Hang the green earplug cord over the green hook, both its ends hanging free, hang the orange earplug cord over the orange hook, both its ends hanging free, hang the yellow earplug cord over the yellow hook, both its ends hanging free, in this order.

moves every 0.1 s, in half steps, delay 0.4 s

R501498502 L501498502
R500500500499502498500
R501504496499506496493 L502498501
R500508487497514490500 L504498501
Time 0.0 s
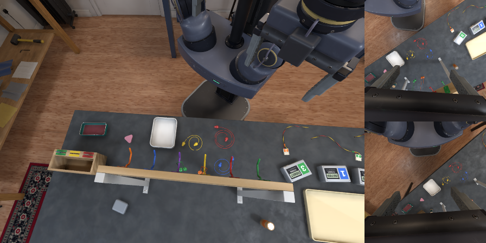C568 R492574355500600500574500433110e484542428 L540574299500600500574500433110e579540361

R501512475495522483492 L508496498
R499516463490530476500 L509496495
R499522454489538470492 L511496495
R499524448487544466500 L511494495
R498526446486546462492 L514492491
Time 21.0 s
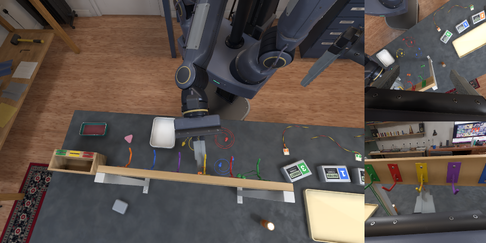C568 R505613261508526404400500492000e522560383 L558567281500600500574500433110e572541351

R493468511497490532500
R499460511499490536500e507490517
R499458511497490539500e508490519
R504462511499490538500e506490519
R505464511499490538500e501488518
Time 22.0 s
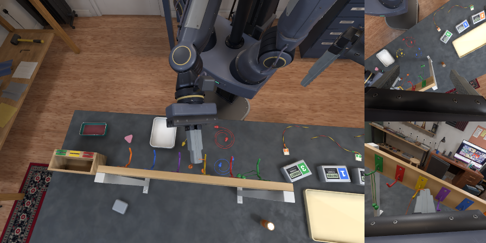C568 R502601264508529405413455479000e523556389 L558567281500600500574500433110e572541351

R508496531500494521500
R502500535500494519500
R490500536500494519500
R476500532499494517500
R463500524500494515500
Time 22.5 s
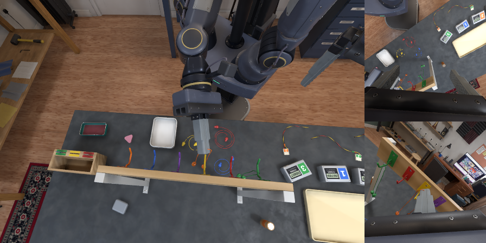C568 R506596269508532405432433472000e525553395 L558567282500600500574500433110e573541351

R449500518501496510500
R435500514500498506500e476498491
R422500511499498504500e470498484
R412500513501498504500e463498480
R407496512502498506500
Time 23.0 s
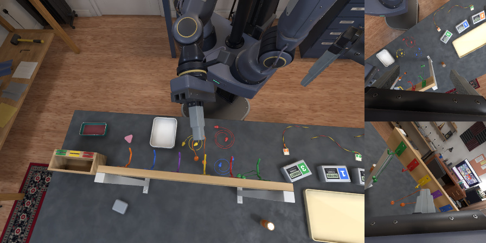C568 R502596276508533406445423468000e525551400 L558567282500600500574500433110e572541351

R414500512
R419498510499500504500
R430498509499500504500
R446498508
R458498507501498502500e481506485
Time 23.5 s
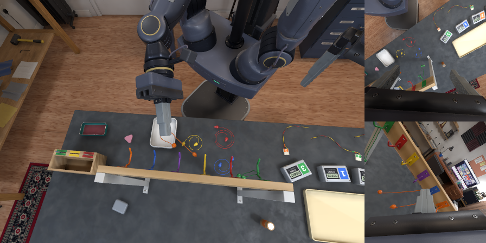C568 R482597279508534406449421466000e517550397 L558567281500600500574500433110e572541351

R472498504
R483500505
R493498504
R499498502498500501500
R501498502
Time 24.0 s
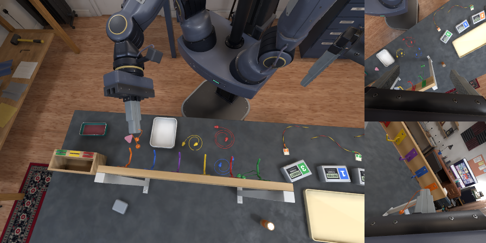C568 R466597280508535407452419466000e508551393 L558567282500600500574500433110e573541351

hold
hold
hold
hold
hold
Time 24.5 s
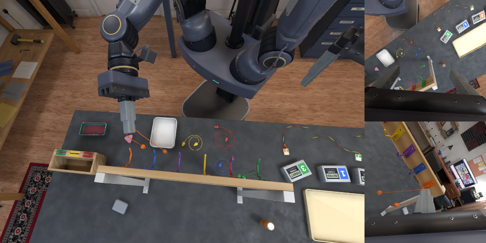C568 R463597281508534406453419466000e507551392 L558567282500600500574500433110e573541351

hold
hold
hold
hold
hold
